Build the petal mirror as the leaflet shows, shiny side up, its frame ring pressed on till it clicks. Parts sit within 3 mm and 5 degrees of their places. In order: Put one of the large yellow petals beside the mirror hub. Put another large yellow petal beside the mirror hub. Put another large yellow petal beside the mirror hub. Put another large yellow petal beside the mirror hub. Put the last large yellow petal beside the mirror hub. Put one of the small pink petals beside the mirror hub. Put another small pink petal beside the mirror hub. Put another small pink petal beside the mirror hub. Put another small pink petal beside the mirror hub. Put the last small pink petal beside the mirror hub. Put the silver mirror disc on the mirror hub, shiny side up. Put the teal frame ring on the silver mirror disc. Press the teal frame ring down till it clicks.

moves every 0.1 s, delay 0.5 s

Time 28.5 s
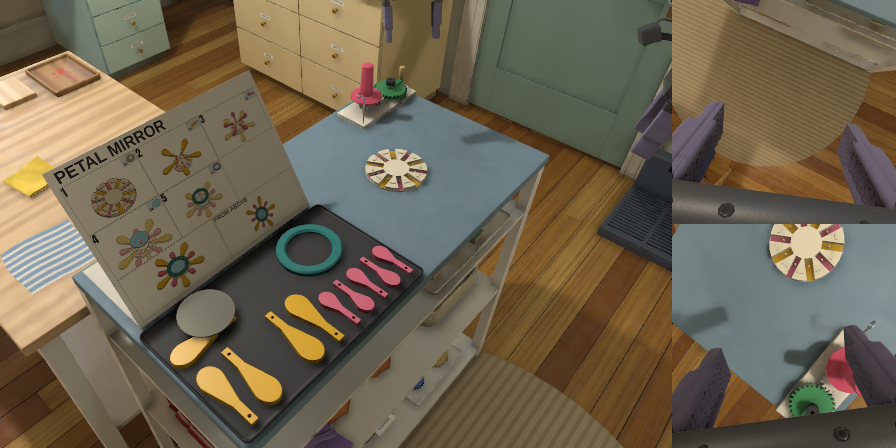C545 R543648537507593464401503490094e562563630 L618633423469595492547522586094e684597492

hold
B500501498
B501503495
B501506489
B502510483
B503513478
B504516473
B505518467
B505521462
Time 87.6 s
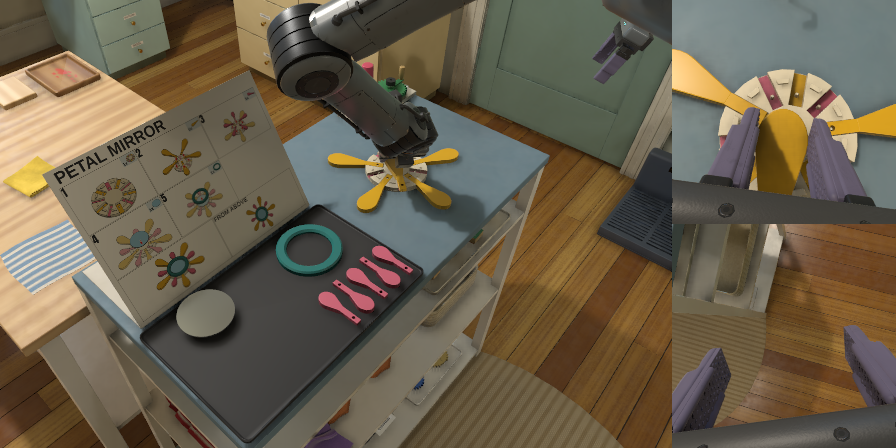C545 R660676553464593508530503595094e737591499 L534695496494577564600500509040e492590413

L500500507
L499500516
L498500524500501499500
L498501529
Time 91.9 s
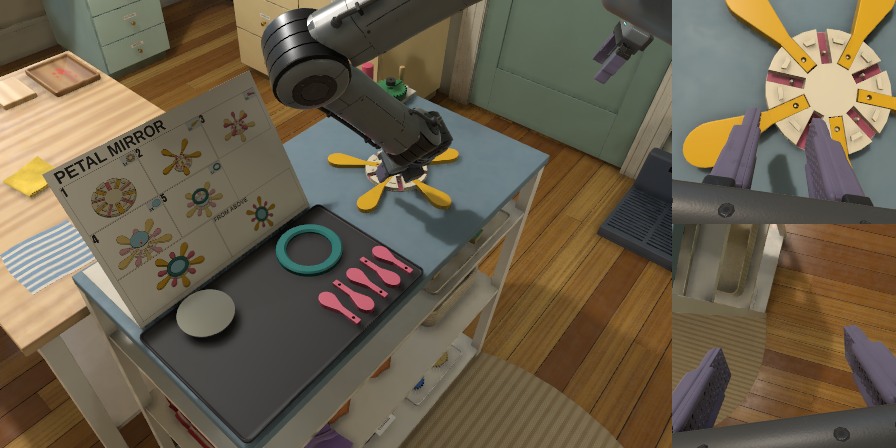C545 R660676552464593508530503595094e737591499 L530694475479583551591498542038e491588405

L498501447498491500500
L498502448498491499500
L497502453498491499500
L498502458498492499500
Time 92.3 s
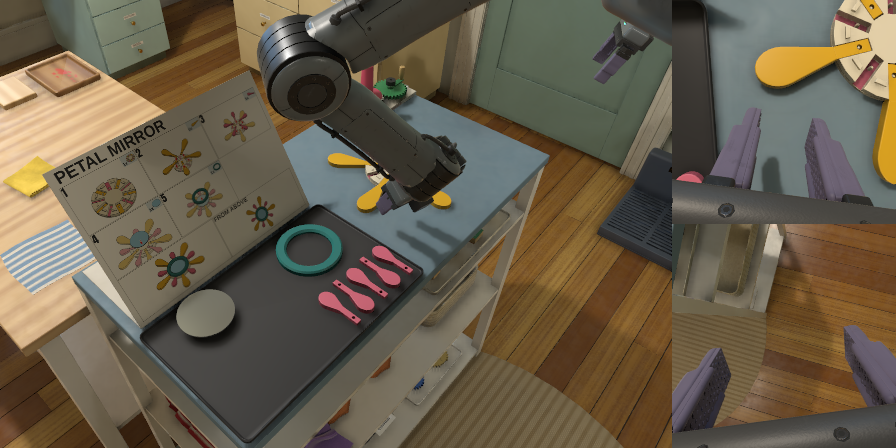C545 R660676552464593508530503595094e737591499 L528694452473585544583498555038e491586395

L499502470499494499500
L499502481499496500500
L499502491
hold
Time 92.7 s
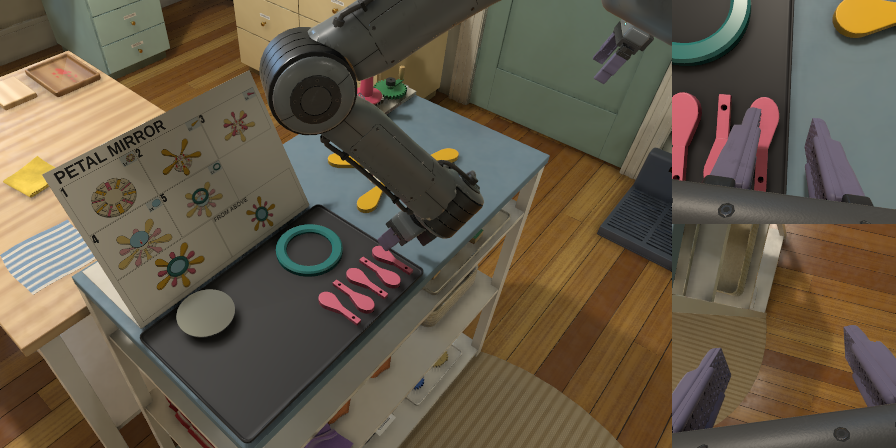C545 R660676552464593508530503595094e737591499 L527695429468587537574499567038e492585387

L500500500
hold
L500501500
L497504503
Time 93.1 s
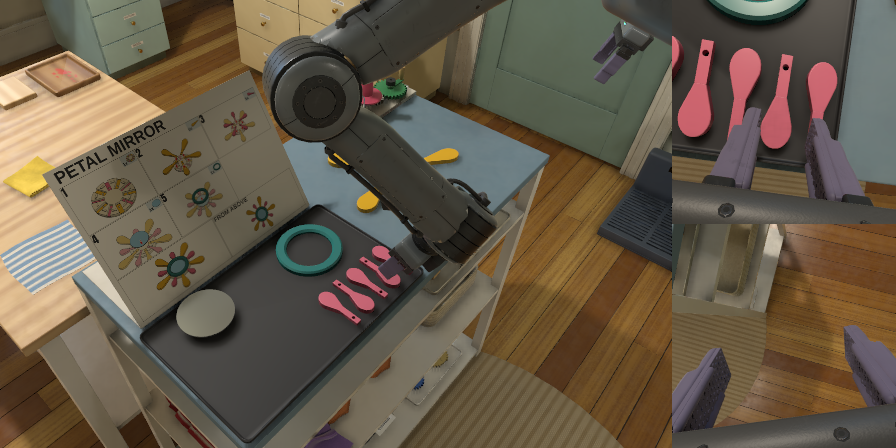C545 R660676552464593508530503595094e737591499 L526696414466588532568500574038e493585383

L494508506e497499506
L495512506500500499500
L497514503
L499513501
L499511500
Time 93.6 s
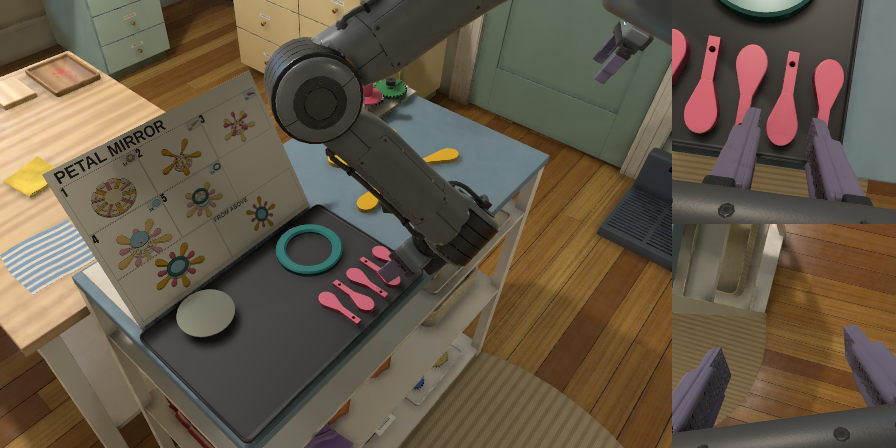C545 R660676552464593508530503595094e737591499 L526696414465588531567500574038e493585383

L500506500
hold
L500500500
L500500500500500500483
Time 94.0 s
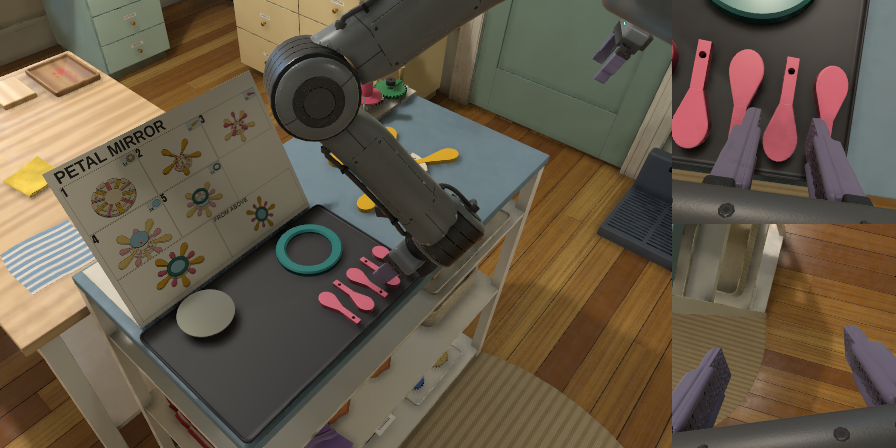C545 R660676553464593508530503595094e737591499 L524701416466589532568500574038e493586385

hold
L500500500
hold
hold
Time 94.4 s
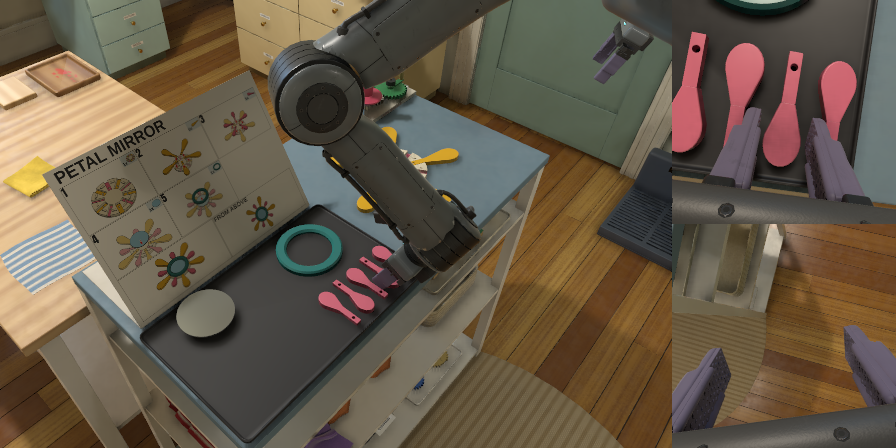C545 R660676552464593508530503595094e737591499 L524704416466589531567500574038e494588386

hold
hold
L500500500500500500490
hold
hold
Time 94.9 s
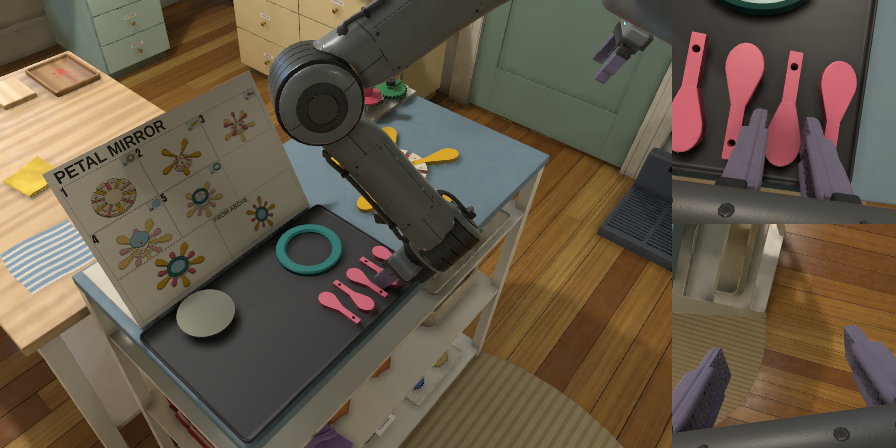C545 R660676552464593508530503595094e737591499 L524704416466589531567500574028e494588386

L500489501
L502478504500499500500
L507476518500496500500
L514481534500493500500
L520488545500491500500
L522494548500491501500
L522497548500491501500e512530531
L522499548500491500500
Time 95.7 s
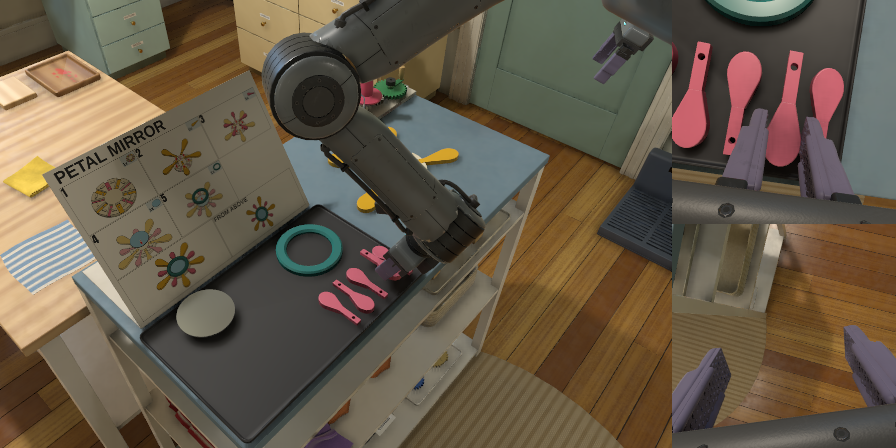C545 R660676552464593508530503595094e737591499 L525698417466589531566500575028e493585385

L521500549500491500500
L522500549500492500500
L522500549500492500500
L521500548500491500500
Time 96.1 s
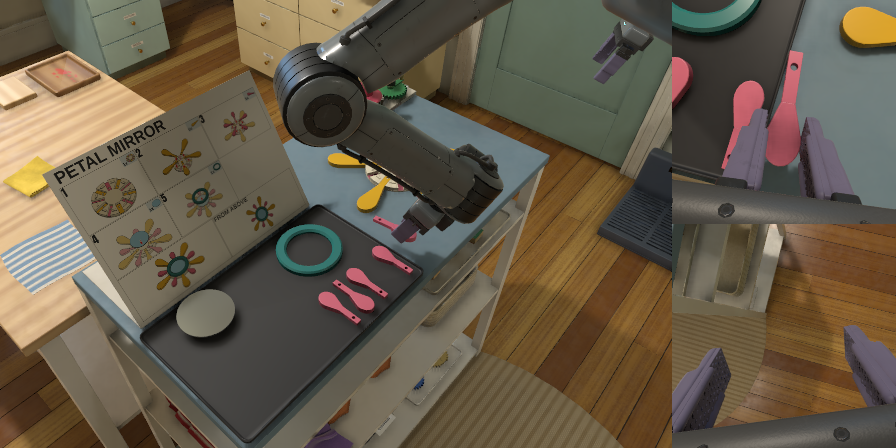C545 R660676552464593508530503595094e737591499 L534693437462589526556500583029e495592392

L522501548501491500500
L521503548501491500500
L519506544500492500500
L517508537500493499500
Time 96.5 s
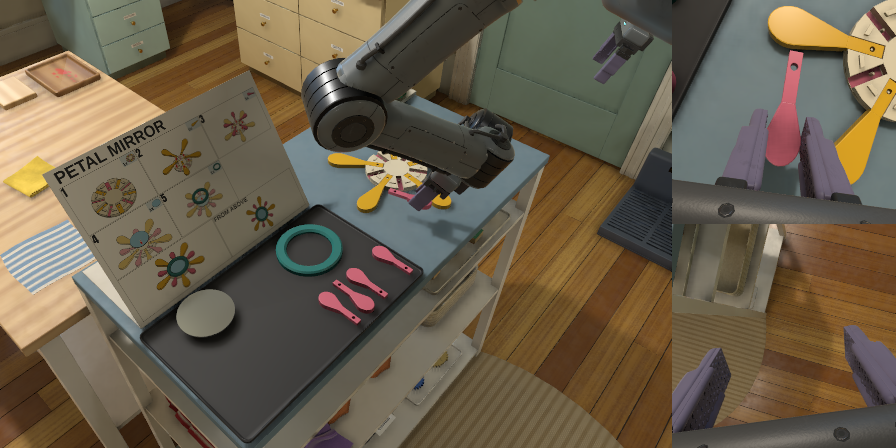C545 R660676552464593508530503595094e737591499 L543693459458589521545500590029e503604405

L512510525500495500500
L506511514500497500500
L502507505
hold
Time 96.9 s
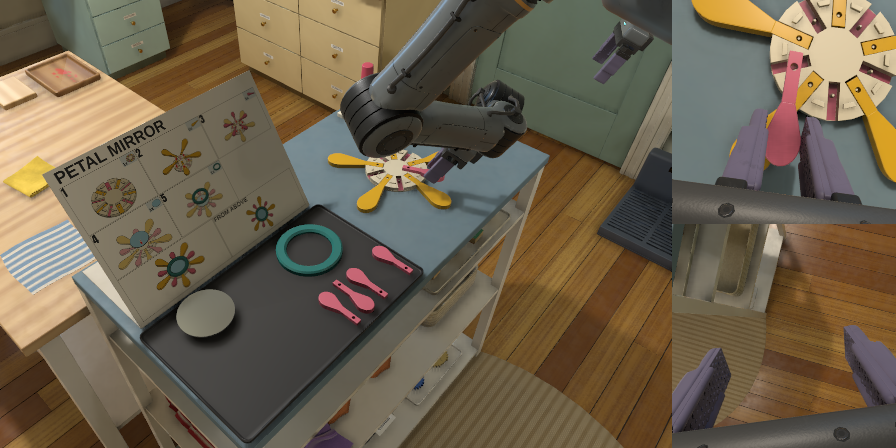C545 R660676553464593508530503595094e737591499 L553694480456588515531500595029e516616416

L500499501501500500500
L500499501
L501501500
L501505500
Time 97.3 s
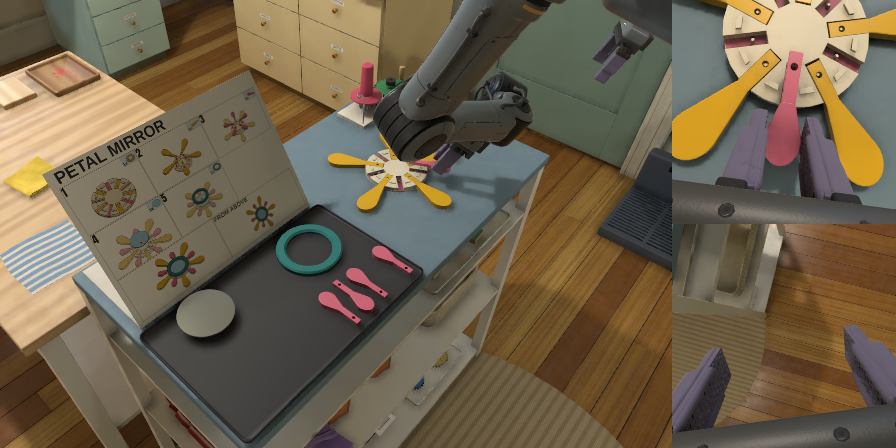C545 R660676553464593508530503595094e737591499 L557698489455589511525500597029e529622421

L502508501
L502507501
L501506500
L500506500
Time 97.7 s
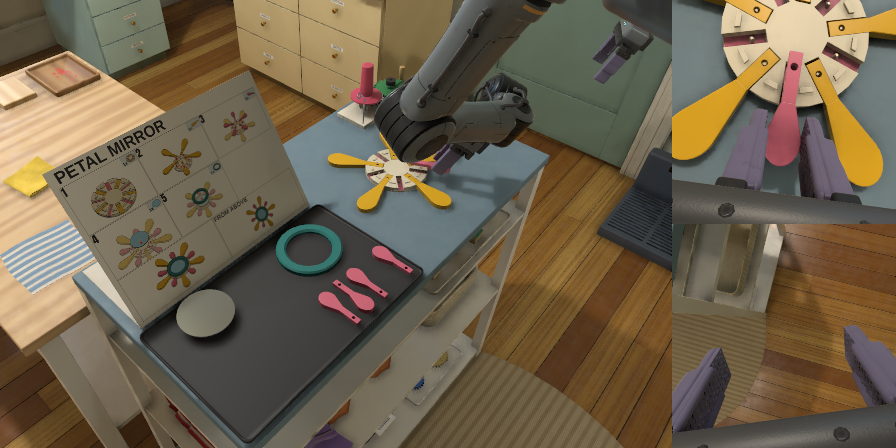C545 R660676553464593508530503595094e737591499 L557698490455589512525500597029e529622421

L500505499
L500504499
L500504499
L500504500
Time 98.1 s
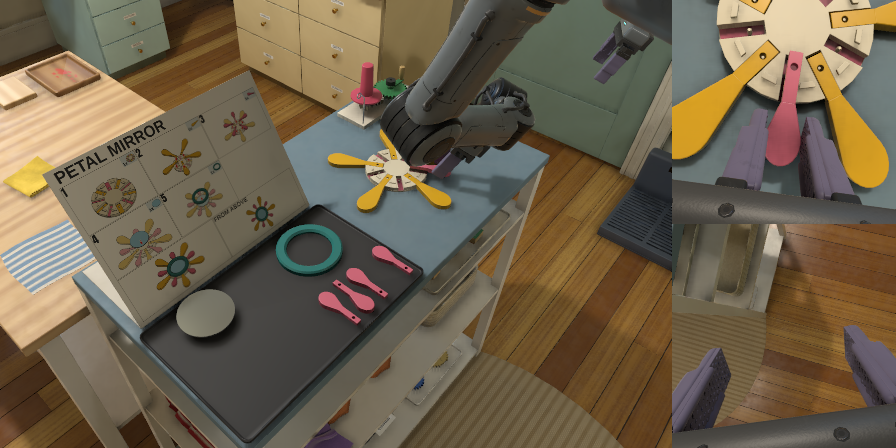C545 R660676552464593508530503595094e737591499 L558701490455589512525500597029e532623421

L500504501500500500514
hold
hold
hold
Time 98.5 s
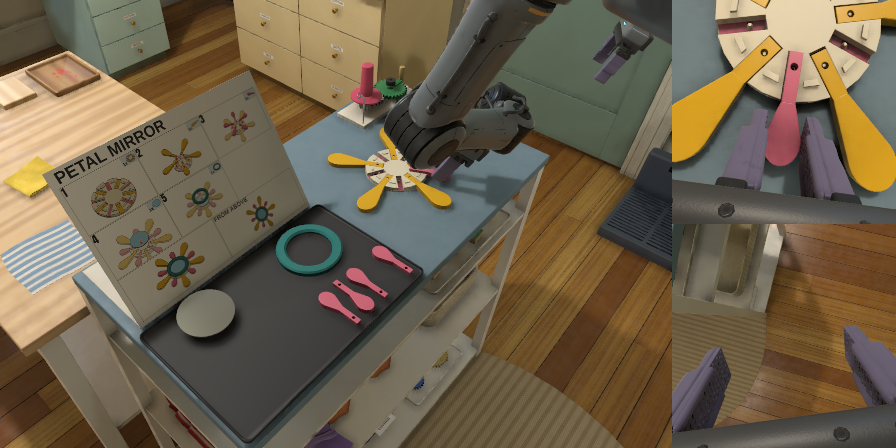C545 R660676552464593508530503595094e737591499 L558704489455589512525500597029e533624420

hold
hold
L499489499500501501500
L497478496500503501500
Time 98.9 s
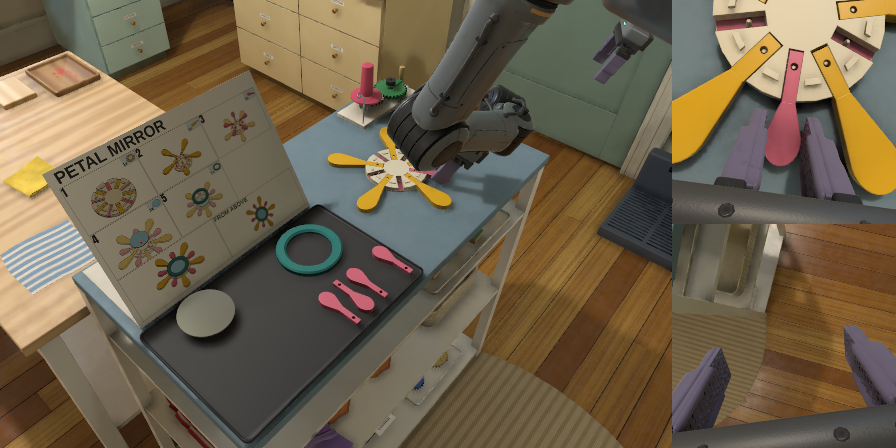C545 R660676552464593508530503595094e737591499 L558705490455589512525500597029e534625419

L489477484501505502500
L481482468501508503500e459479496
L476488458501509503500
L474493455501510503500
L474497455501510504500
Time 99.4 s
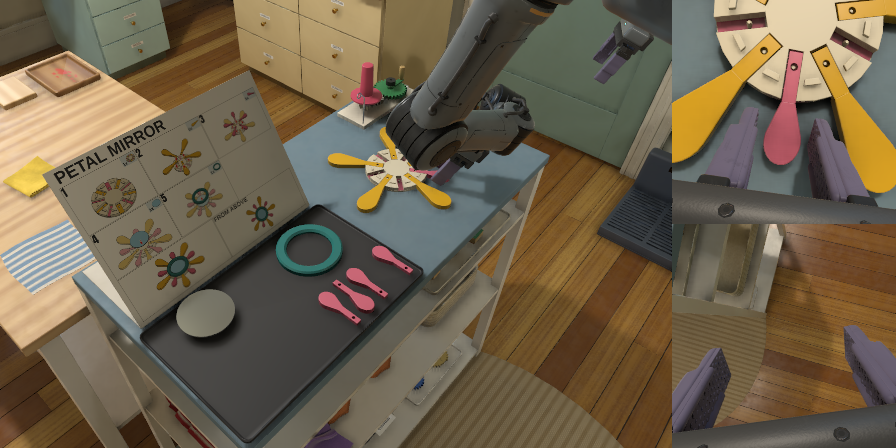C545 R661676552464593508530503595094e737591499 L558703489455588512525500597043e532624420

L474499455501510504500
L475500456501510503500e479473517
L475500455501509503500e490483521
L476501456501509503500e497494507
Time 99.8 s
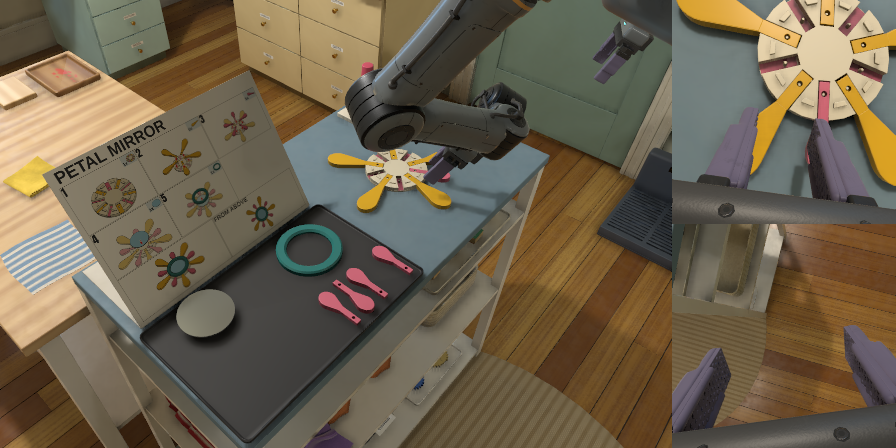C545 R660676552464593508530503595094e737591499 L551695478454587519536499593043e515615419

L475501460501509503500e494498479
L486503467501507501500e494502449
L491501479501505502500e498503433
L491499488501503503500e500499448
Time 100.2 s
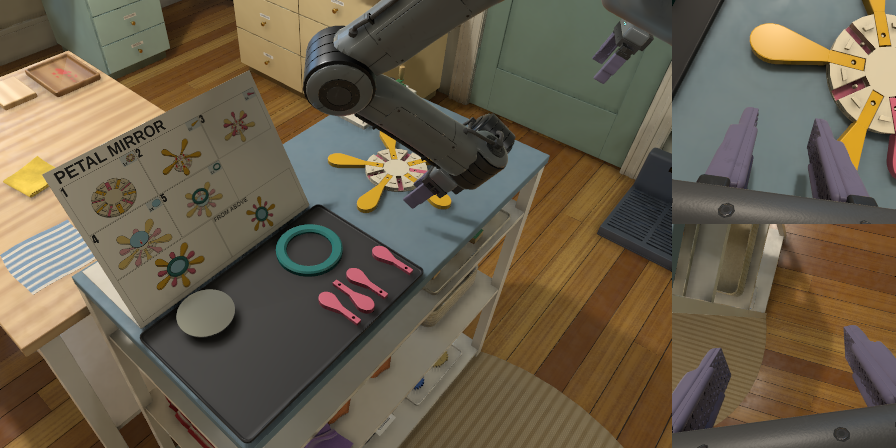C545 R660676553464593508530503595094e737591499 L539694458453583528550499586043e501601423

L491499491501502502500e499496472
L493500492501502501500e498495484
L495500490500503501500e498495487
L495500490e498495487
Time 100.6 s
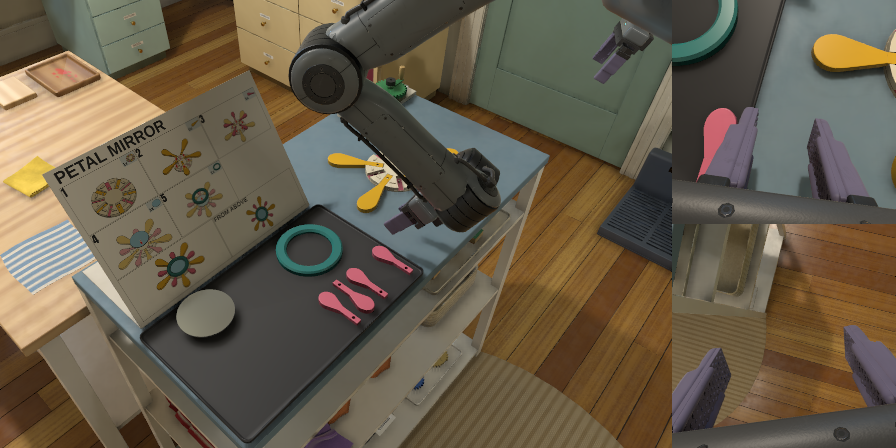C545 R660676552464593508530503595094e737591499 L530694441455582536561499579043e498599414

L494501489501502501500e498494486
L493502487501503501500e499493484
L494502489501503500500e499494486
hold
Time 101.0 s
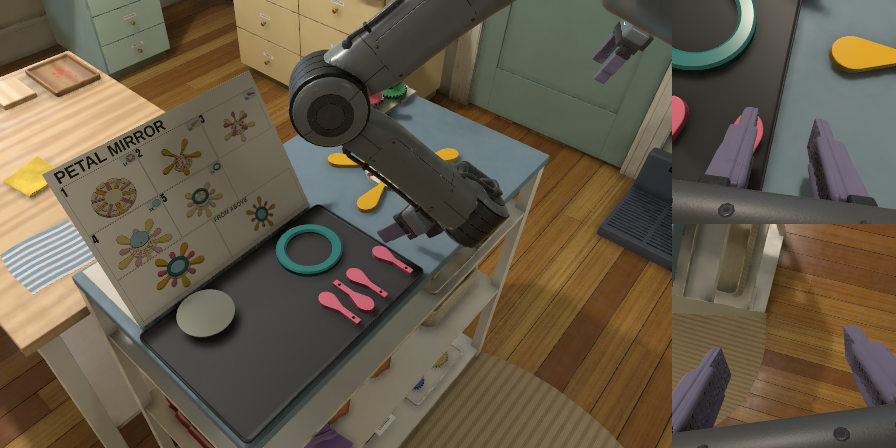C545 R660676553464593508530503595094e737591499 L527694437454580538563500577043e498598398

hold
L500500501500500500500
hold
L498502501
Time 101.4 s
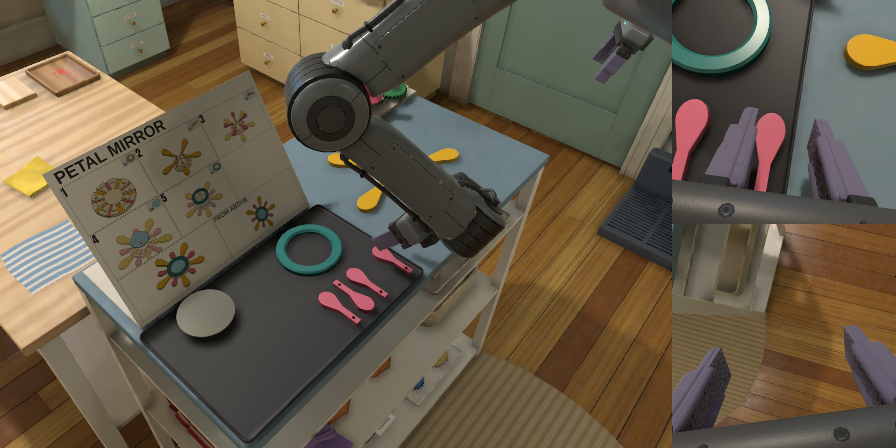C545 R660676553464593508530503595094e737590499 L524694431454579541567500574043e497595392

L496506505e501499496
L494510506e502500495
L495513503500499500500e503503499
L498513502
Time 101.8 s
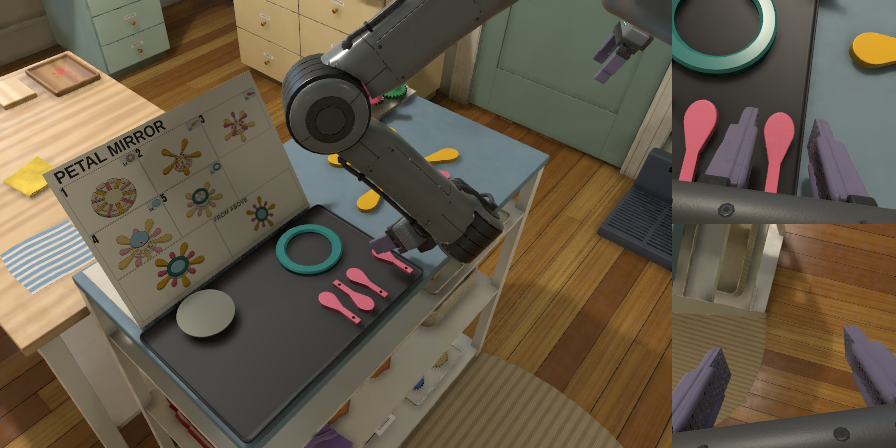C545 R660676553464593508530503595094e738591499 L523694430455579542568500573043e497594390

L500512501
L500509500
hold
hold
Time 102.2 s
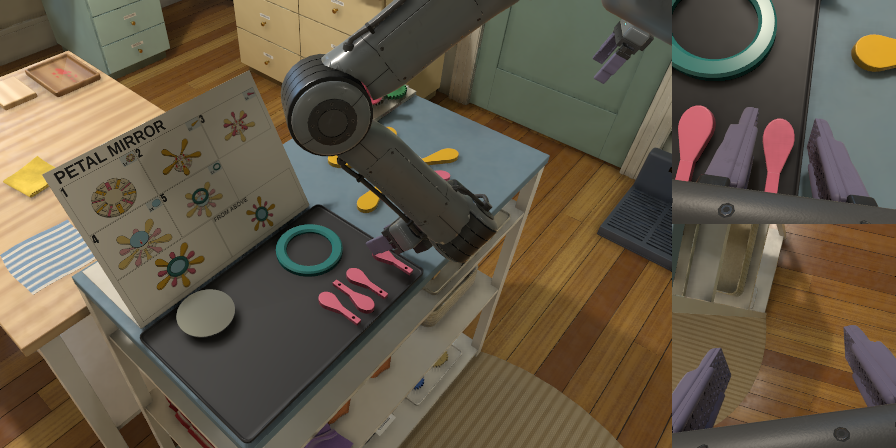C545 R660676553464593508530503595094e737591499 L521697431455579542568500573043e497594389

L500500500500500500478
hold
hold
hold
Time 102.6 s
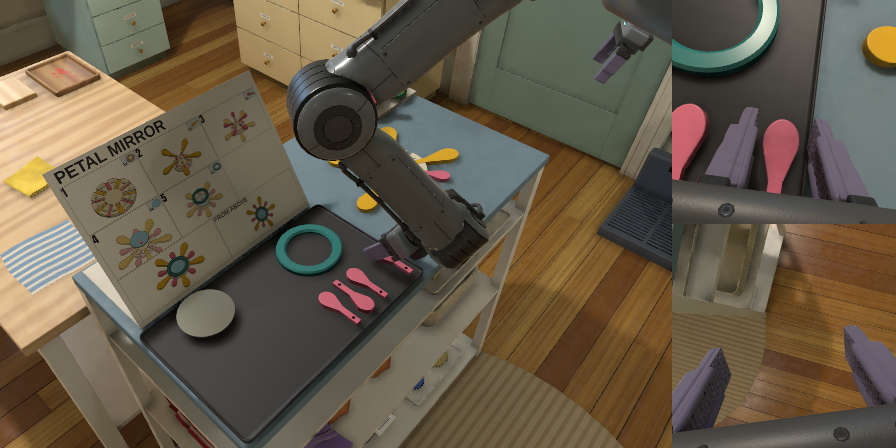C545 R660676552464593508530503595094e737591499 L521702432454579542567500574043e499596390

hold
hold
hold
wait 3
L500489501
